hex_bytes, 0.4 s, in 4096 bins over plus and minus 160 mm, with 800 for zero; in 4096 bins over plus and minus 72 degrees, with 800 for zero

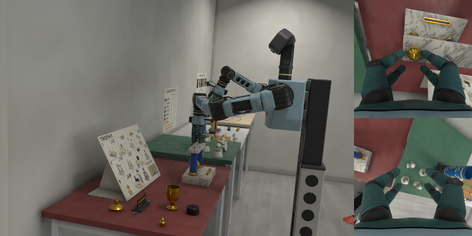R 220 223 2203, -37 91 20, -9 -25 96, 48, tips 19 -32 131, 19 32 131, -19 33 131, -19 -33 131. L 132 391 1957, 0 100 0, -12 0 -99, 33, tips 18 24 131, 19 -25 131, -19 -24 131, -19 24 131. Base. Camera 587, 1 14 99, 100 -6 0

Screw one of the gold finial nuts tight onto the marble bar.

800800800800800800907800800800800800800800800800800800800801804801800800800DC88007A880080088980180083D8028007C27FF800800800
